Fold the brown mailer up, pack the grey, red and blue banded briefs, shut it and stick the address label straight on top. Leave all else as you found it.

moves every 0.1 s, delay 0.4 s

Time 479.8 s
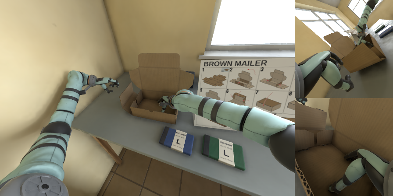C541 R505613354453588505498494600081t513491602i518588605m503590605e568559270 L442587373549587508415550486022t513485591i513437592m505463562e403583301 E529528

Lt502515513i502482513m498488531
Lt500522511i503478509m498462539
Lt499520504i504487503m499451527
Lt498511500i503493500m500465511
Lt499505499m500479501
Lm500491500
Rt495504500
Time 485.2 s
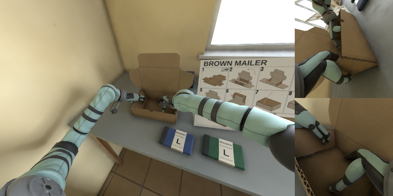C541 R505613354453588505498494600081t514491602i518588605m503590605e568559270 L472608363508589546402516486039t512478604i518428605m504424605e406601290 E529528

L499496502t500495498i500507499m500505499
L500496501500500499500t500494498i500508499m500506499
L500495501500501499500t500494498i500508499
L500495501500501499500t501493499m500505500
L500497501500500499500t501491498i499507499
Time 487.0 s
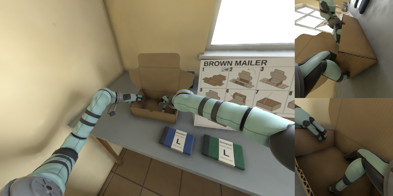C541 R505613354453588505498493600081t513491602i518588605m503590605e568559270 L472607363520584551404528492021t512470603i518439605m504434605e406605286 E529528

L501506501499499502500t505479490i500514496m500508498
L501507501t502491497i499506499m500504499
L501508501t500501500i499500500m500501500
L501508502i500499500m500499500
L500507502t502502500i500499500m500499500
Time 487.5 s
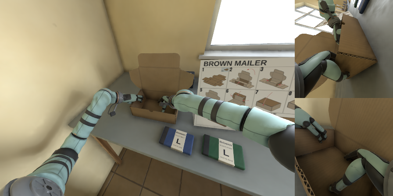C541 R505613354453588505498493600081t513492602i518588605m503590605e568559270 L472607364519584551404527491020t511469603i518439605m504434605e406605286 E529528

L500504502m500499500
Rm494488502 L500503502
Li500501500
hold
Rm493488502
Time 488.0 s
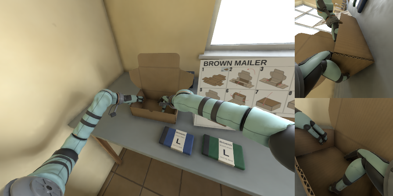C541 R505613354453588505498493600081t514492602i518588605m504590605e568559270 L472609363518584550404526491026t510472603i517436605m504431605e406605286 E529528

Lt503495499i500507499m500504500
L500501501500500501500t504483494i500515497m500508499
Lt506472486i499524493m500513497
L499501501499499501500t506468482i499526491m500514496
Lt507468481i499526491m500514496
L500500501m500515496
L500500501500500501500
hold
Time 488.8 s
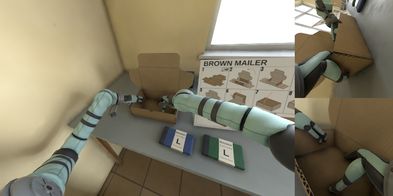C541 R505613353453588505498494600081t514491602i518588605m504590605e568559270 L472609363517585550404525491022t511470602i517438605m504433605e406605286 E529528

L499499502
L499498502
L500497501500499500500
L500495501500500499500t507467481i501525491m501514496
L500492500
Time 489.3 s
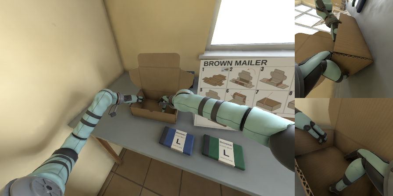C541 R505613353453588505498493600081t514491602i518588605m504590605e568559270 L472609363517585550404525491020t510469602i516439605m503433605e405605286 E529528

L501491499500500498500t506467480i499520492m500512497
L503491499t506469480i496515494m500511497
Rm493490503
Lt507467479i496516493m500512496
hold
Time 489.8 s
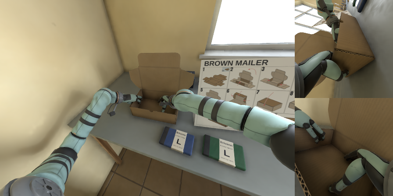C541 R505613353453588505498493600081t514490602i518588605m504588605e568558269 L471608363518585550404526491005t512464602i522451603m504441604e405604285 E529528

Rm492491503 Lt508466478i496517492m500512496
hold
hold
Lt507469481i492513494
L502497498501501499500t506474486i492509496m499509496
Rm492491503 L502500498t506478489i494507497m499507497
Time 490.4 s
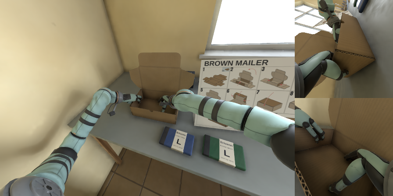C541 R505613353453588505498493600081t514491602i518588605m504589605e568558269 L471607363518585550404526491005t510464602i521451604m504442605e405604286 E529528

Rm493491503 L502502499t508481491i498505498m499505498
L502504500t509483492i499504498m500504498
L502507501t510485494i499503499m500503499
L502509501t510486495i500503499
Rm493490502 L502510501t510488495i500503499
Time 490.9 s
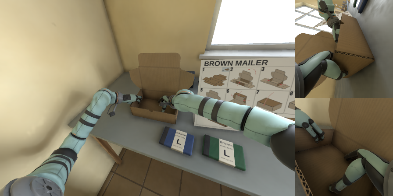C541 R505613353453588505498493600081t514492602i518588605m503590606e568559269 L471608363519584551404527492005t508464603i518451604m504443605e405605285 E529528

L503510501t511488496i500503499
L503509501t511489496
L503510501
L503511501i499502499m500503499
Rm493489502 L502511501t506490496i500505498
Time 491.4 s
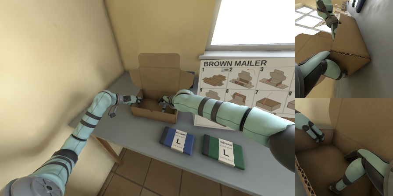C541 R505613354453588505498493600081t514493602i518588605m503591606e568559270 L471610364520584551404527492005t507463602i518449604m504442605e406606285 E529528

L502511501
L502512501t507490497i500504499
L502511502
Rm493488502 Lt508491497
hold
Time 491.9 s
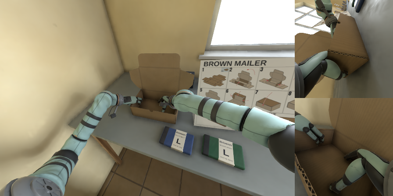C541 R505613354453588505498493600081t514493602i518588605m503591605e568559270 L471611364519584551404527492006t507464603i517449604m504442605e406606285 E529528

Rm494487502
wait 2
Rm494486502 L502509502
R500515499 L503507502501501499500t509482492i500509496m500506498
L503505502t509481491i500510496
Rm494486502 L503504502502501499500t507486495i500507498m500504499
L503502502502501498500t502495499i499502500m500501500
Rm494486502 L503501502t500501500i499499500m500499500
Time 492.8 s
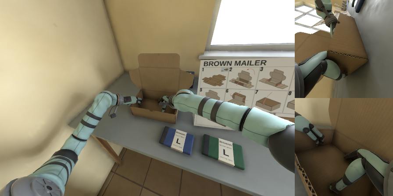C541 R505613354453588505498494600081t514493602i518588605m503591605e568559270 L471611364519585550404527491006t506464602i517450604m504442604e405606285 E529528

L502500502501501499500i500497500m500498500
Rm494486502 L502498502501501499500t500498499i500499500m500499500
L502497501t500498499
L502496501500501499500t500500499i500498500m500497500
L501495500t502511500i500491501m500492500
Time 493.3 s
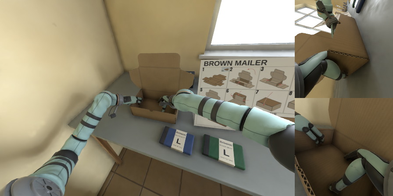C541 R505613354453588505498494600081t514492602i518588605m503590605e568559270 L471611363521584551405529493007t506466603i517451604m504443604e406606284 E529528

Rm494486503 L500495499499501499500t505510501i500496501m500498501
L499494498498501499500t506514501i500492501m500494501
L498494498497501500500t504507501i500496501m500497501
L498494499497500500500t502509500i500492500m500493500
L499495499497500499500m500496500
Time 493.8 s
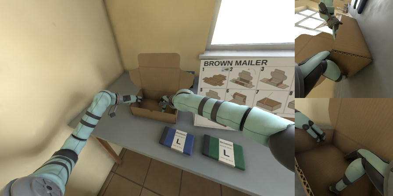C541 R505613354453588505498494600081t514492602i518588605m503590604e568559270 L472609363523583551405530494015t506470603i517446604m504438604e405605285 E529528

L500497499498501500500m500499500
Rm494486503 Lt501502501m500502500
L501500501499500500500m500504500
hold
hold
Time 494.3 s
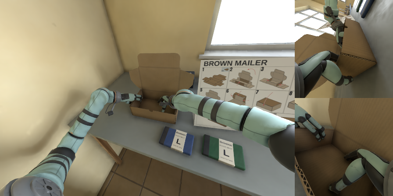C541 R505613354453588505498494600081t514492602i518588605m503590605e568559270 L471605362525585547405531494040t512486604i517436605m504431605e403602286 E529528

R500513497
R500501496494500500500
R501486495493499501500
R504466489t500498501 L500499500500499500500
R507448481t502496501m501500500 L500498499499498500500i500499501m500499500
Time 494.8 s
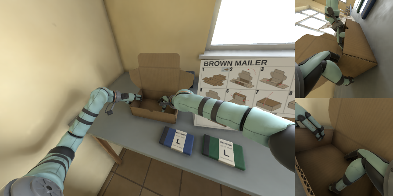C541 R505613354453588505498493600081t514492602i518588605m503590605e568559270 L471605362525585546405531494040t512487605i517435605m504435605e403602286 E529528

R506445471t503496501m504510499e524458491 L501498498498498500500
R504450465499500500500t502501501i500499501m504508498 L501500499498498500500i500499500
R512460461500502498500t501501501i500499500m504506498 L500501501498497501500
R522471457501504496500t500502501i500497501m502502499 L500501501498497501500
R530479456501505494500t500504501i500497501m501501499 L501500501499498500500
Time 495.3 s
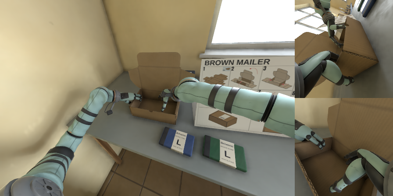C541 R507594345453588500497498600081t512490603i518588605m500582607e577544266 L471605361524586545405531491041t512487605i517434606m504434605e402601284 E529528

R534485456502506493500t500513503i500491502m501496500 L501500500499498500500t500501500
R536488456503507493500t500504501i500497500 L500501500498497501500
R537489456502507493500t500510502i500496501 L500501501498497501500
R538489457502506493500t500497499i500503499m500499500 L500500501498498500500
R540490458502505493500t500499499i500499499m500496500e526485459 L500500500498498500500m500499500
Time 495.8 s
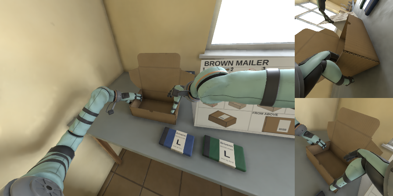C541 R518580326459591506504495600079t513494604i518584606m503586605e591527256 L471606362522587543406531487041t512487605i518434605m504434605e403601285 E529528

R542492460501505494500e525489456 L501500500498498500500
R544493462500504495500t500501499i500498499m500496500e525495452 L501500501499498500500t500501500i500499500
R546494462500503495500t500502500i500496500m500496500 L500500501499497501500
R546493462500503495500t500503500i500495500m500496500 L500499501498497501500
R546493463500503495500t500503500m500496500 L501499500498498500500
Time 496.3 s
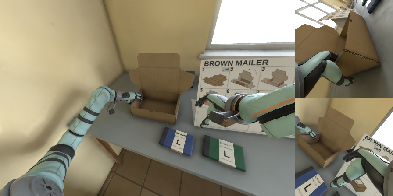C541 R540574304472594517515487598069t513499605i517580606m504581606e608517236 L470607363520589540406530481042t512488605i518434605m504433605e403600286 E529528

R543494465500503495500i500496500m500495500 L501500500499498500500
R531496474500503496500t500502500 L500500500499498500500
R518497485t500503500e501502475
R513498491499501498500e498497484
R510498492t500503500e493486486 L500500500499499500500
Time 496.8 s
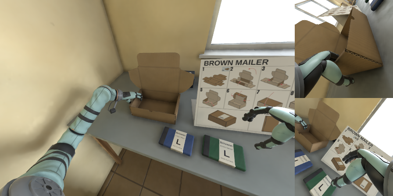C541 R565571285481596520520483597060t513502605i517575605m504575606e621518205 L470607364518591538407529476043t512488605i518433605m504433605e403600287 E529528

R510498490500501499500t500505500i500495500m500498499e488478484 L500500500
R511497489t501513499i500490499m500495499e488481483
R512497489500501498500t500499500i500499500m499500500e492490484
R512497490t500496499i500505500e495496487 L500498500500499501500
R507499494500501499500t500494500e498498493
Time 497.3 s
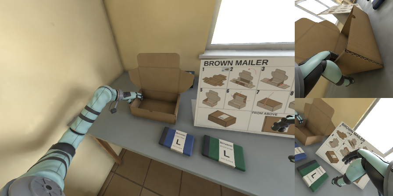C541 R575570278485597521522483596054t513506605i517572605m504572606e621518188 L470608365517591537408528474043t512488605i518433605m504433605e403600288 E529528

Rt500498500i500503500m500502500 L500499499500500500500
hold
hold
hold
hold
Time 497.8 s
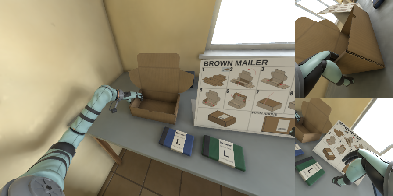C541 R580569274487597522523481596052t513507604i517572605m503571605e618513180 L470608365516591537408528473043t512488605i518433605m504433605e403599288 E529528

L499498498
L499497497
hold
hold
hold
L491498501500493500500e499503496
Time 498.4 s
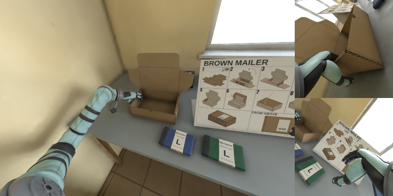C541 R580569274487597522523481596053t513507605i517572605m503572605e618513180 L470608365517591537408528473043t512488605i518433605m504433606e403600288 E529528

L481497503500486501500e495503492
R500498499 L474498505500486501500e492500492
L469498508501489501500e491499492
L467499509501491502500e492498492
L466499510502491502500e492498493
L466499510502493502500e493498494
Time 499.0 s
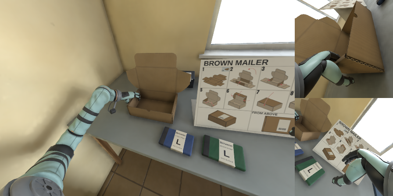C541 R580569274487597522523482596053t513507605i517572605m503572605e618513180 L466607365512591539411527463043t512488605i518433605m504432606e401600286 E529528

L467499510501495501500
L467498511501496501500
L466498511
L466498510500498500500
L466498510501498500500
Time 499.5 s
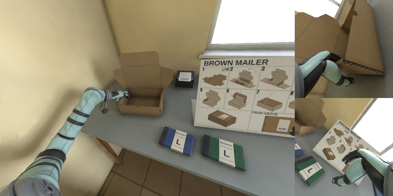C541 R580569274487597522523482596053t513507605i517572605m503572605e618513180 L448607370503591542418526449043t512488605i518433605m504432606e396599281 E529528

L466499511501498500500e500497503
L469499510e501497505
R500499499 L482498506e501498504
L494498501
L500498499501499501500
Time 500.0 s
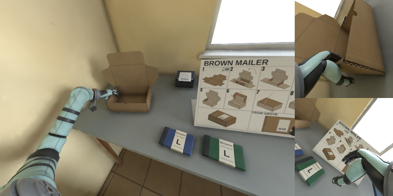C541 R580569274487597522523481596053t513507605i517572605m503572605e618513180 L427607377501590543421527445043t512488605i518433605m504432606e393595280 E529528

hold
hold
L499487498t501502500i500498500m500499500
L498476497t501503499m500498499
L498472497i500498500m500498500
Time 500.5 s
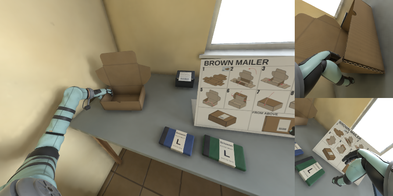C541 R580569274487597522523481596053t513507605i517572605m503572605e618513180 L420607379500590543421526445043t512488605i518433605m504432606e393595280 E529528

L499475497
L500484498t500501500
hold
hold
hold
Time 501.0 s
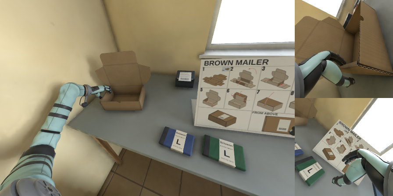C541 R580569274487597522523481596053t513507605i517572605m503572605e618513180 L419598379499590543421526444048t513491604i518431605m504430605e390589282 E529528

L504478489498500499500t500502500i500497500m500498500
L511460479496501499500
L525463472492502499500t500504500i500495500m500495500
L537474468488502498500t500502500i500498500m500498500
L544479467486502497500t500505500i500495500m500495500e495473506
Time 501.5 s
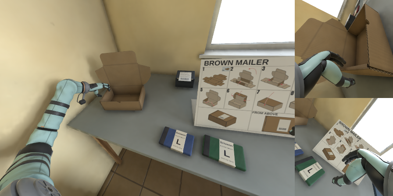C541 R580569274487597522523482596053t513507605i517572605m503572605e618513180 L419595378500590543421526444049t513492604i518431605m504430605e389588282 E529528

L545481466485502497500t500502500i500498500m500498500
L546482466485502497500t500506500i500495500m500494500
L547483468486503496500t500502500i500499500m500498500
L552485475488505496500t500506500i500495500m500494500
L556489484489507496500t500502500i500498500m500498500e518470526
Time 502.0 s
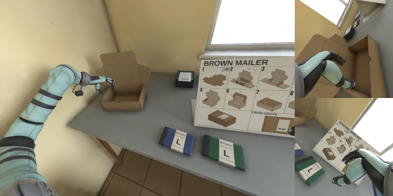C541 R580570274487597522523481596053t513507605i517572605m503572605e618513180 L437579363504597525421518442059t513496604i518424605m504425606e383574282 E529528

L556492493491508496500t500505500i500494500m500495500e527486533
L557494498493509496500t500502500i500498500m500498500e537505539
L559494499494509495500t500505500i500496500m500495500
L561494499495509495500t500503500m500497500
L560496503495509496500t500504499i500496499m500496499
